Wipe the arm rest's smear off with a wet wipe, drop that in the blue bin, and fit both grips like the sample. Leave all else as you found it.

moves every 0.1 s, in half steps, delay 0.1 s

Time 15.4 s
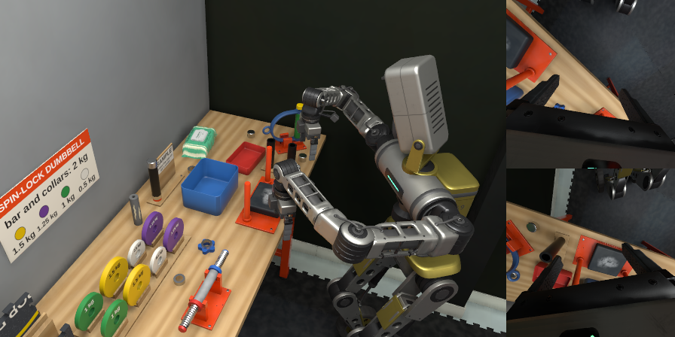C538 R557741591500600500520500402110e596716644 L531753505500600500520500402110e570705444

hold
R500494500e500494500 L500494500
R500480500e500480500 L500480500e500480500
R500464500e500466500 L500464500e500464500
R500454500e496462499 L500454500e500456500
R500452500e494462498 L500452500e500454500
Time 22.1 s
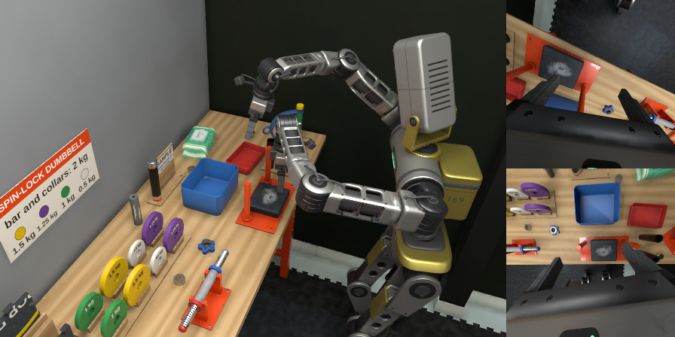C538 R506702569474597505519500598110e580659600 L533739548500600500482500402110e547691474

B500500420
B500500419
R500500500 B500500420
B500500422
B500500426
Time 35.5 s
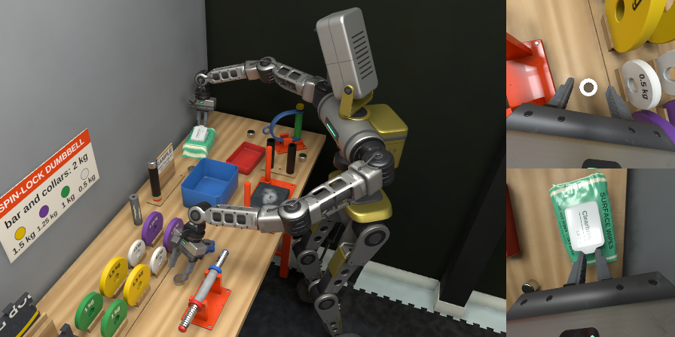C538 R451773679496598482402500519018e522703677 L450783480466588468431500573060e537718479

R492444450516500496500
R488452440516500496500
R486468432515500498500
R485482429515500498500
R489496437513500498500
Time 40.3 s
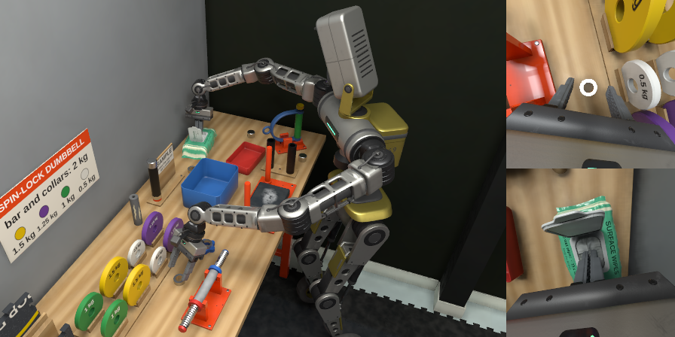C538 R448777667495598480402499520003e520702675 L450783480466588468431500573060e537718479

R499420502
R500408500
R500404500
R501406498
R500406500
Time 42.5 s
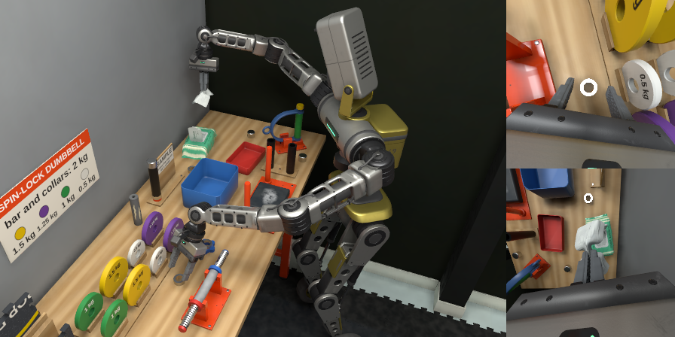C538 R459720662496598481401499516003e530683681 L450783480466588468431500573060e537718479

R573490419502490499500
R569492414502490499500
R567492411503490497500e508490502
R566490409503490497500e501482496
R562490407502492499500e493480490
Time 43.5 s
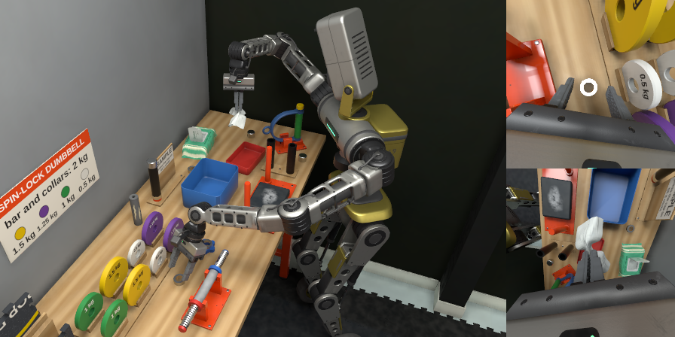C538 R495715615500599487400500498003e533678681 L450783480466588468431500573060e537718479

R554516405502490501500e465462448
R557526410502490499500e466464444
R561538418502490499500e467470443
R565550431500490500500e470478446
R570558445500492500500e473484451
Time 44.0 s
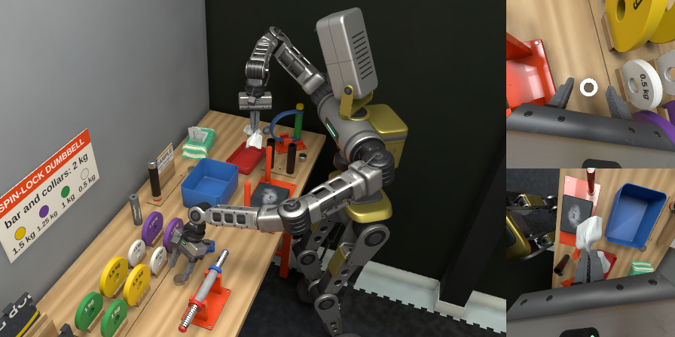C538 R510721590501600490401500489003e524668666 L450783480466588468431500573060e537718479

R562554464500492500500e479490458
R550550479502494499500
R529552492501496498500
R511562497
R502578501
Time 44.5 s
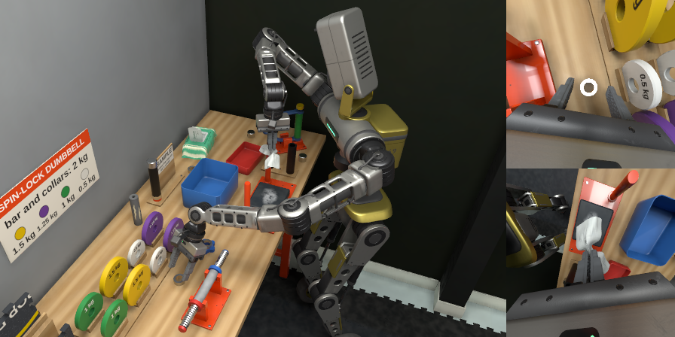C538 R525736581501600492401500483003e518666656 L450783480466588468431500573060e537717479

R500592500e473530478
R500598500
R500598500499500502500
R499598502
R498596499
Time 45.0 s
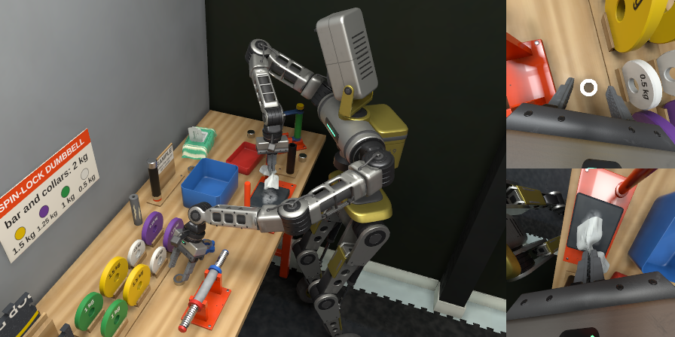C538 R525763581501600491401500483003e508678648 L450783480466588468431500573060e537718479

R498582499e477546471
R500566500e482546482
R500554500e487556496
R499544498e490548497
R495524476
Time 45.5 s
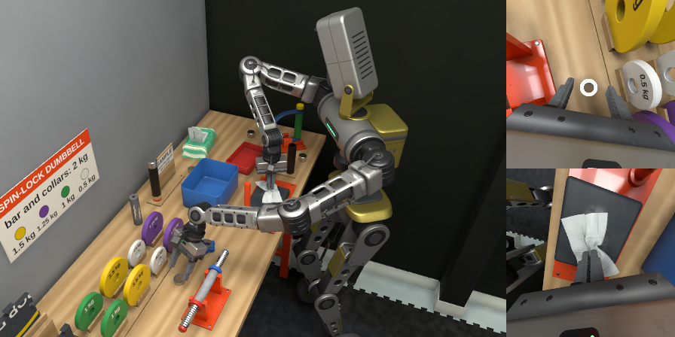C538 R525781581501600491401500483003e503690644 L450783480466588468431500573060e537717479

R490514454
R487514436
R488514434
R491514437
R496514443
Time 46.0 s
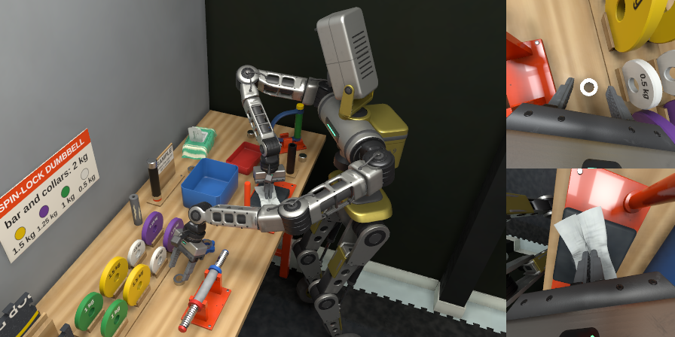C538 R523783569501600491401500483003e501693633 L451783480466588468431500573060e537718479

R510514463
R525514493
R528514527
R522514552e503500534
R516514569e505494549
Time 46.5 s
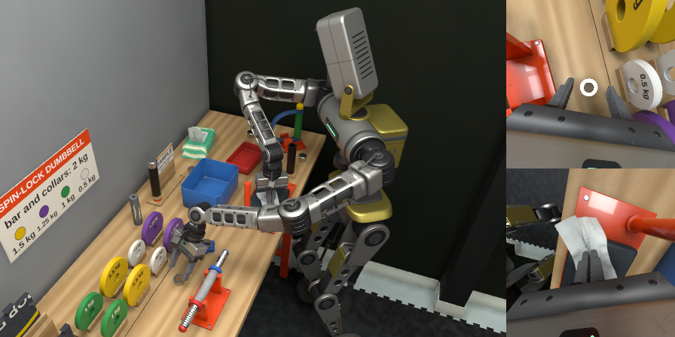C538 R526783564501600491402499483003e500694629 L450783479466588468431500573060e537718479

R514514573
R512514566
R511510557
R506490537
R502462515
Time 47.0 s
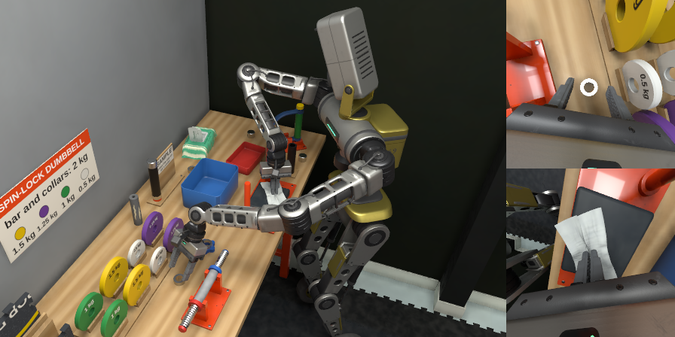C538 R529783578501600490401499483003e502692641 L450783480466588468431500573060e537717479

R499434502
R500418500e519440520
R500410500e525436522
R500404500e528442525
R505404495e527446520
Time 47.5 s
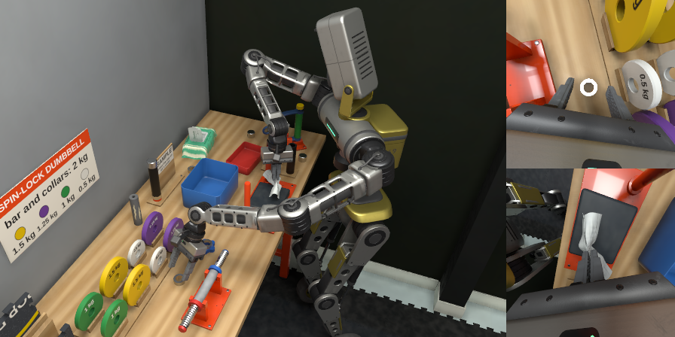C538 R529765580501600491401499483003e507680647 L450783480466588468431500573060e537718479

R512406487
R524414474
R534424460
R546438447
R555452439e511450420
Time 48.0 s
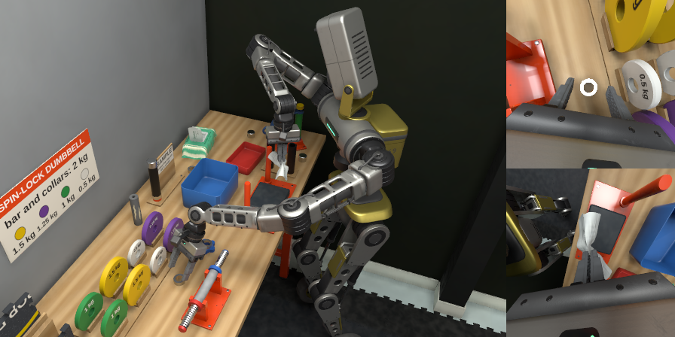C538 R536739574501600491401499483003e512664642 L450783480466588468431500573060e537717479

R559464434
R558470436
R548478447
R534484462
R516492480
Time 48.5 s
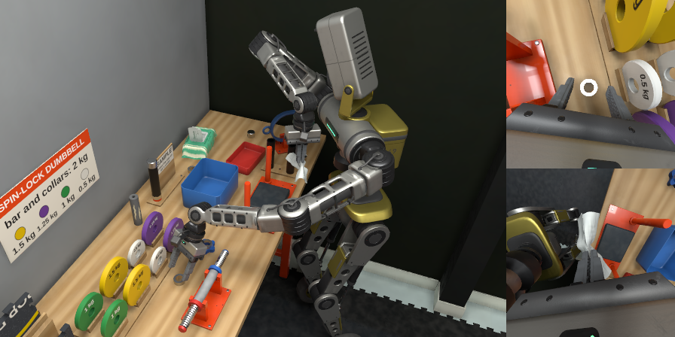C538 R549731559501600492401499483003e515656624 L450783480466588468431500573060e537717479

hold
R500500500
hold
hold
hold
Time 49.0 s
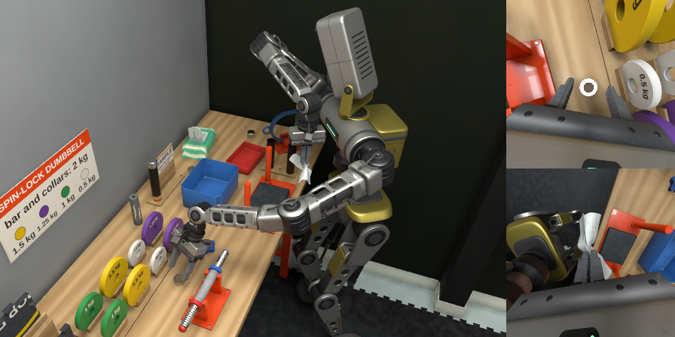C538 R551730556501600491401500483003e516655621 L450783480466588468431500573060e537717479

hold
R473494509498504499500
R443488517498508499500
R421484523496512499500
R409484526496514499500e493522575
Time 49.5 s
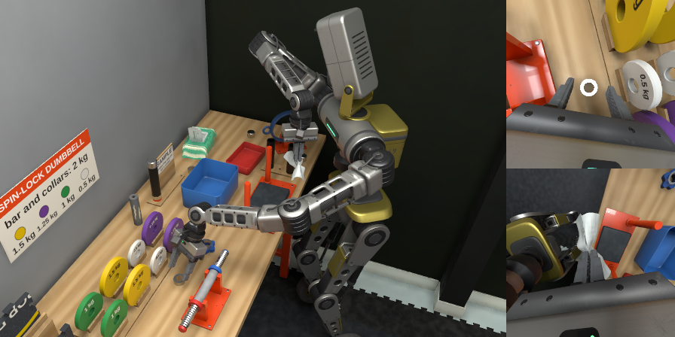C538 R541727559501599489401500488003e514658631 L450783480466588468431500573060e537717479

R404482529496516501500
R404480529496516501500
R404480529496514501500
R404478529496514501500
R404478529496516501500
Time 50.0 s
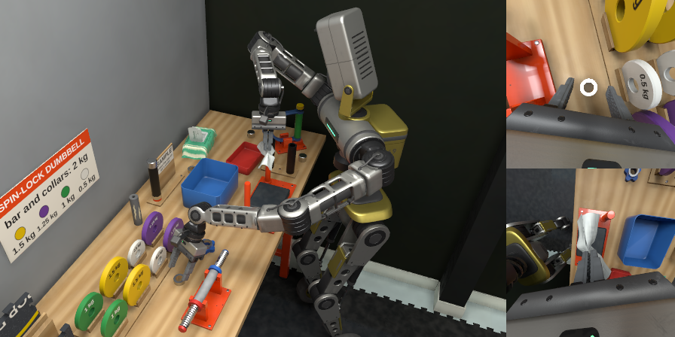C538 R515722567500599485400500502003e514665648 L450783480466588468431500573060e537718479

R405480527496516501500e504514530
R403486526496516501500e504512524
R402492528495514503500e499516518
R402502528495514503500e496520515
R404512529496516501500e493522509
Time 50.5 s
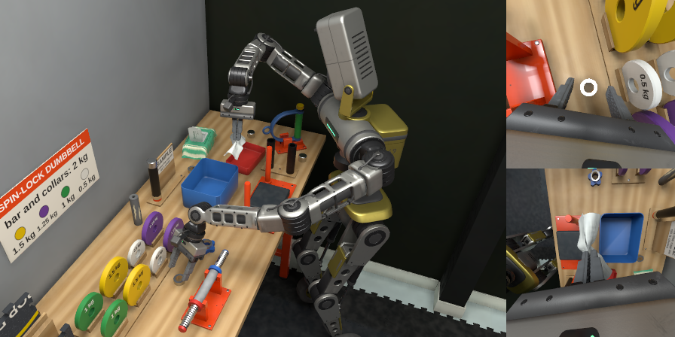C538 R488719575497598480401500517003e514670654 L450783480466588468431500573060e537717479

R409522528496516501500e491524504
R414528525495514503500e489524501
R432526520495510503500
R454518514498508501500
R477508508
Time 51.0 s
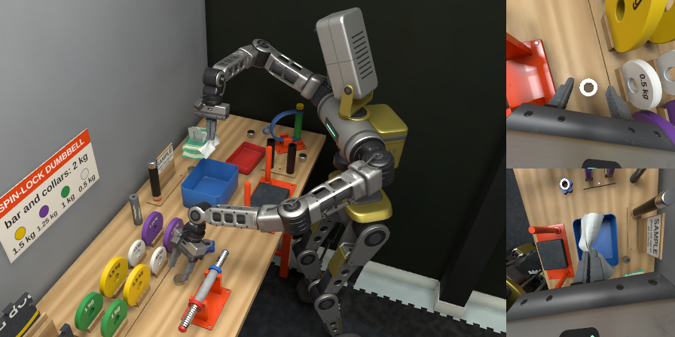C538 R469725581494597477404500527003e512675654 L450783480466588468431500573060e537718479

hold
R501500498499500502500
hold
hold
hold
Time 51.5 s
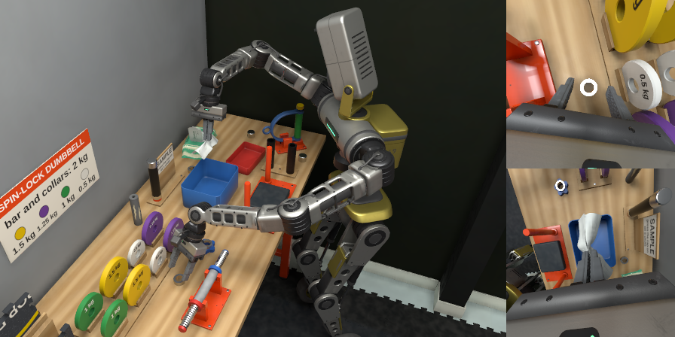C538 R467725581493597477404500528003e511676654 L450783480466588468431500573060e537718479

hold
R500532500
R500564500
R499588502
R500594500
R502600501e490534499
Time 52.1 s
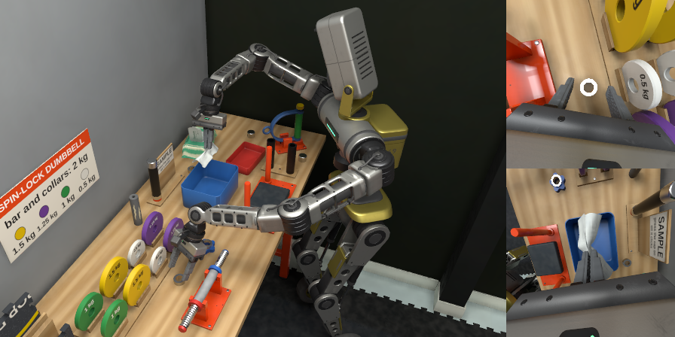C538 R467737582493597477404500528003e510681655 L450783480466588468431500573060e537718479

R500598500e490532497
R500598500e488538492
R500594500e488538490
R500578500
R500556500
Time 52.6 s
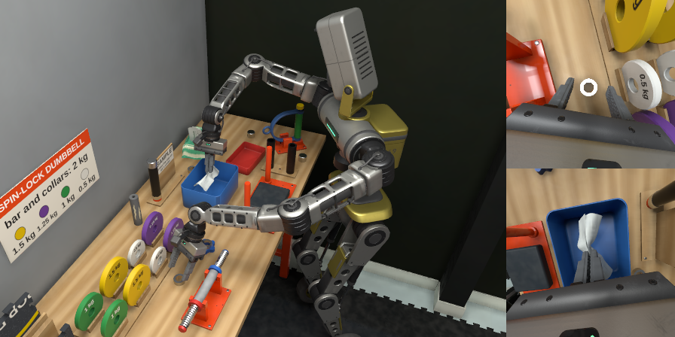C538 R467764582493597477404500528003e507691654 L450783480466588468431500573060e537718479

R500530500
R499510502500500500540
R500500500500500500540
R502498501500502500540
hold
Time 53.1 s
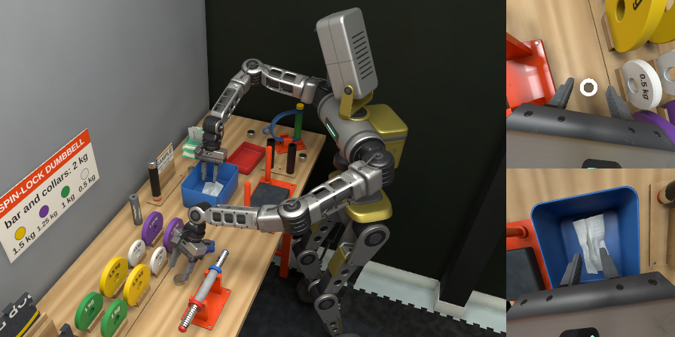C538 R467772582493597477404500528048e506694653 L450783480466588468431500573060e537718479

R500500500500500500500
hold
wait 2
R500472500
R499450502
R496452505
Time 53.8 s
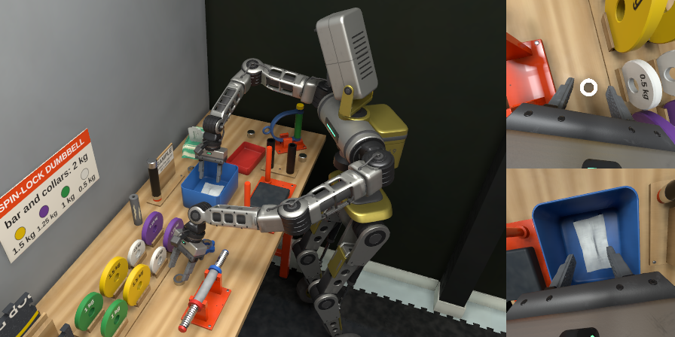C538 R467768582493597477404500529058e507692654 L450783480466588468431500573060e537718479

R494470515500504500500
R481484538498510499500
R471492566496514501460
R463496587496518501460
R458498594496520501460e531504551
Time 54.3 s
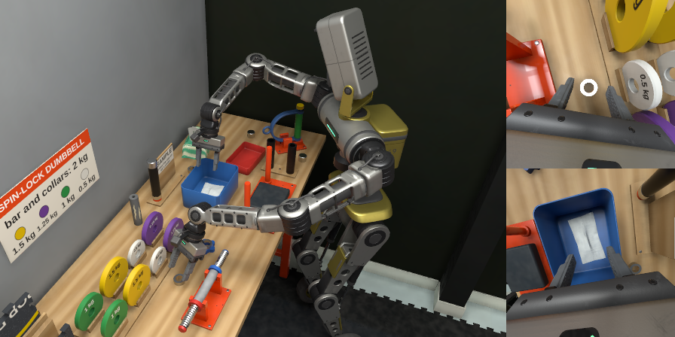C538 R463762590491597476406500535058e510691660 L450783480466588468431500573060e537718479

R456504596495522503473
R454508595497522503500
R455516597497522503500
R456520596495522503500
R459524592495520503500
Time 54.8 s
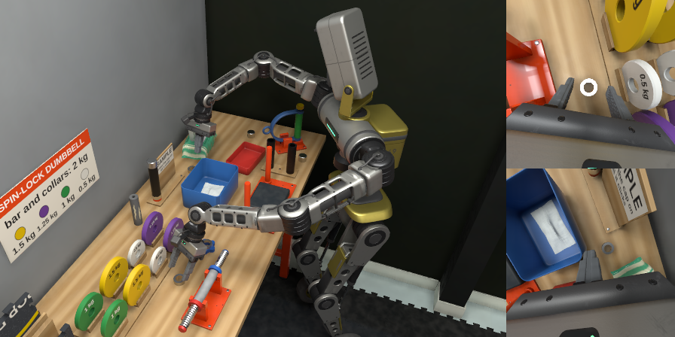C538 R452763616484595474415500553000e517695672 L450783480466588468431500573060e537718479

R461524586497520503500
R468522570499516504500
R478516548499512502500
R489508524
hold
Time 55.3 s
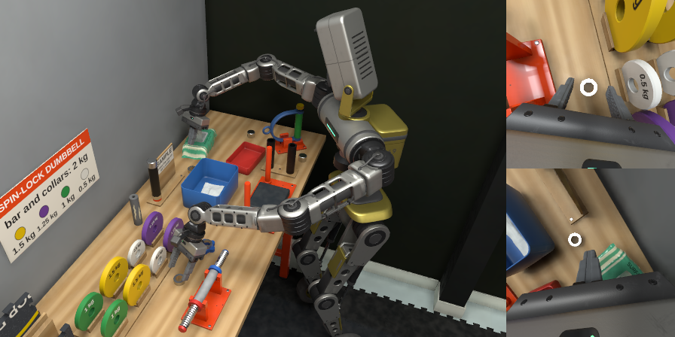C538 R443769637478594475425500566000e520699675 L450783480466588468431500573060e537718479

hold
hold
R503492518e507492506
R506482537e520492518
R511472555498500499500e524492524
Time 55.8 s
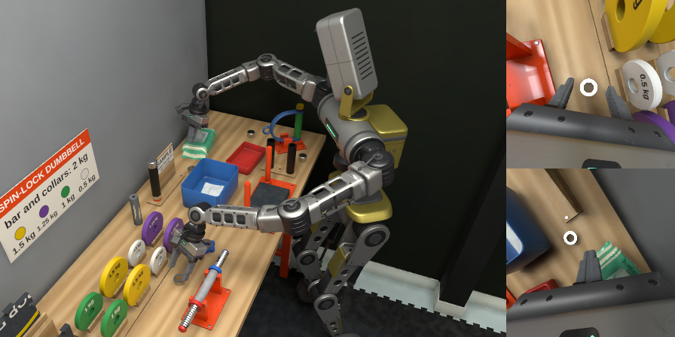C538 R443767641477594475425500566000e522699677 L450783480466588468431500573060e537718479

R514468568
R515476577
R517490580
R516510582
R515528577
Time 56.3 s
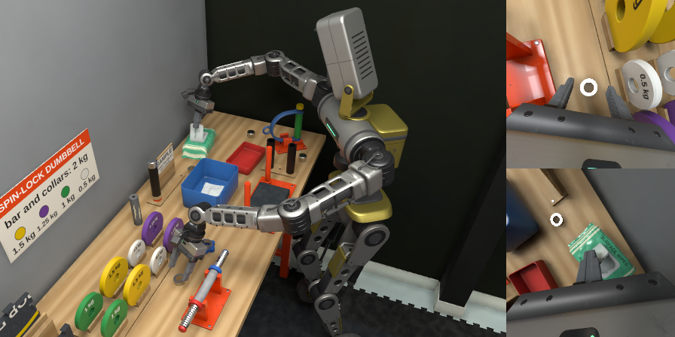C538 R447763660477594474425500566000e529698683 L450783480466588468431500573060e537717479

R512546566
R510556551
R506550531
R502540515
R500532506
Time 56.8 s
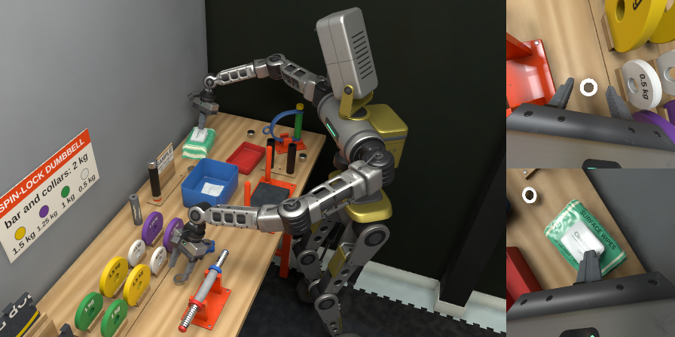C538 R450776674478594474425500566000e531703684 L450783480466588468431500573060e537717479

R501530502
R501534502
R501542502
R501544502
hold
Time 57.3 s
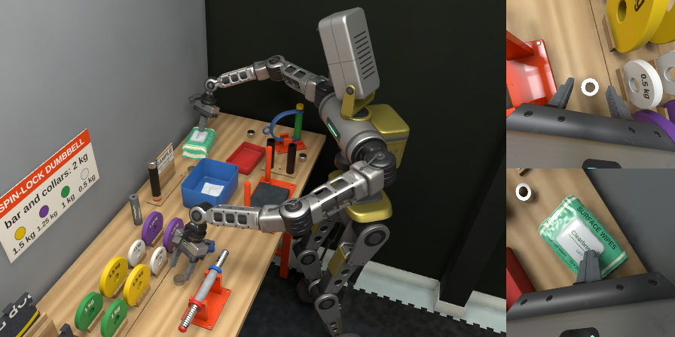C538 R450778674476593473425499566000e530704684 L451782479466588468431500573060e537717479

hold
hold
R501518502 L495524505
R502492501 L495546505
R501478496502498499500 L497546503
R500468485502494501540 L502528501
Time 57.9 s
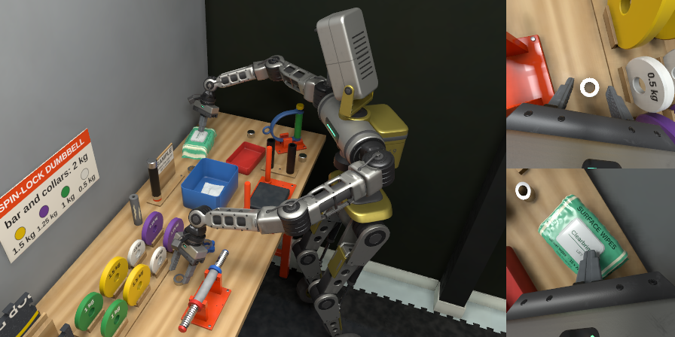C538 R450778674478594474425501566000e531704684 L450788480466588468431500573060e537720480

R497476460500484500540 L502514499
R493488436501474498540e479488486 L500506500500500500460
R492496419503468497529e471490477 L499502502500500500460
R492496410505464497500e465494469 L500500500500500500460
R493498409504462499500e464496467 L500500500500500500490
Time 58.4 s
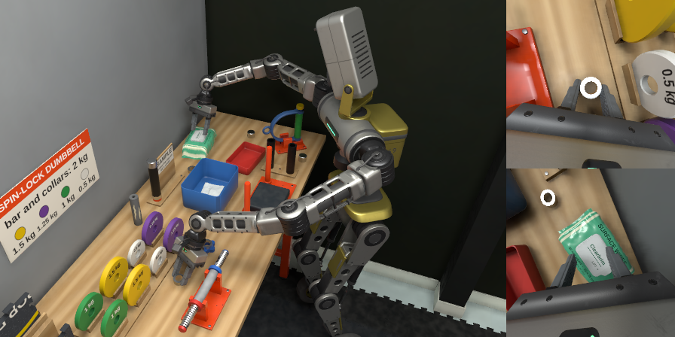C538 R449773661483595472414500552060e527702682 L450792480466588468431500573036e536722482

R492500406502462499500e463496462 L500500500500500500490
R493506409502462499500e460500457 L500500500500500500490
R492512410504462499500e458500451 L500498500
R494522413504464499500 L501486502
R494530419504466499500 L505472510500498500500
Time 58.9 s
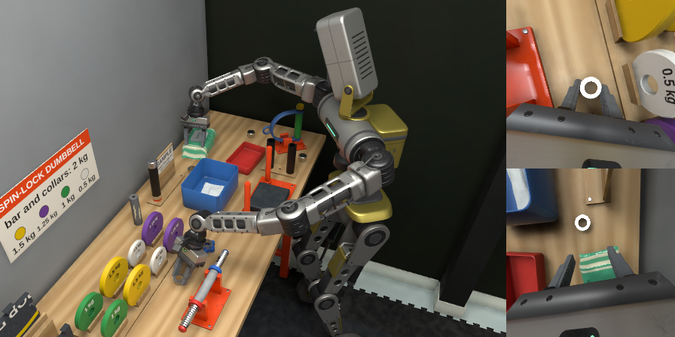C538 R446774636495596472402500518060e516701671 L451792480466588468431500573036e536722482

R495534436502470501500 L517456528500494500500
R496532457502478501500 L529444546500492500500
R498526479502488501500 L537436559500492500500
R500522494 L542432564500490500500
R500514500 L546430565500490500500
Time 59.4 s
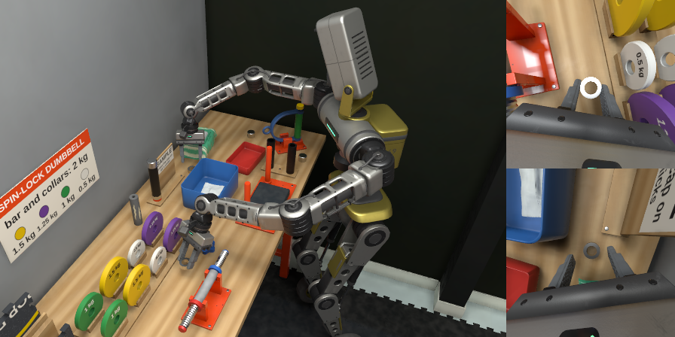C538 R445782621502597474400500494060e508705659 L456779489467588466428500569036e538716477

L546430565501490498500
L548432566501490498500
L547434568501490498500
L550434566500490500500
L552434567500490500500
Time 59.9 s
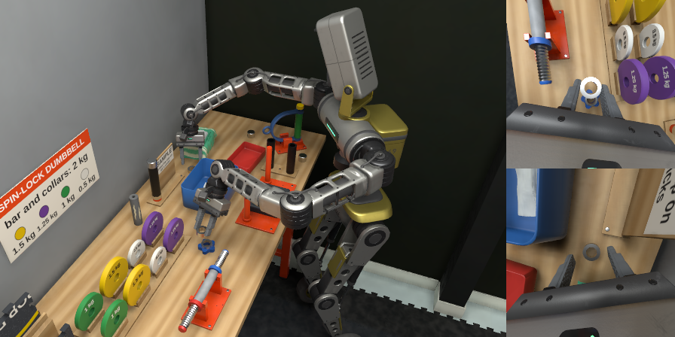C538 R445783621501597474400500494060e508706659 L470759508471588463421500562036e536706477

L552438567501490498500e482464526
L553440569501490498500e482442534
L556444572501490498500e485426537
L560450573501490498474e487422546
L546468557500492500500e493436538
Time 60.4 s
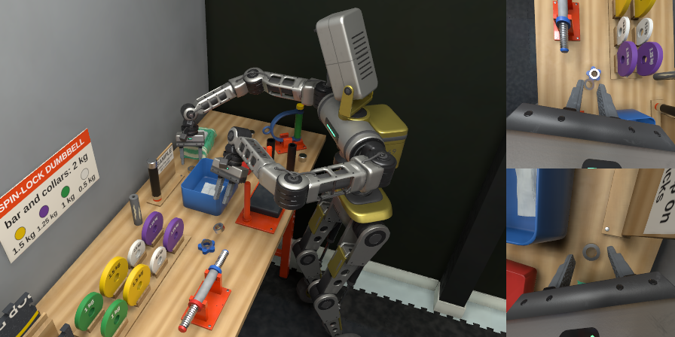C538 R445783621501597474400500494060e508706659 L483744525474588461416500555026e533695483

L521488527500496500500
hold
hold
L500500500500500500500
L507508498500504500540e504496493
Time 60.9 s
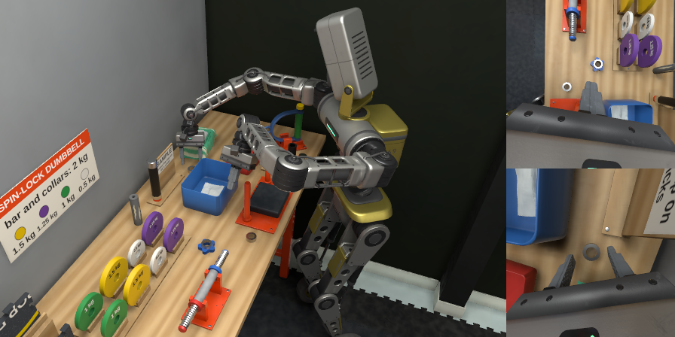C538 R445783621501597474400500494060e508706659 L490740532475588460414500552000e532687488

L520528489500516500540e512488479
L533550478500526500540e520496458
L544566471500534500529
L546576470501538498500
L548582472501538498500
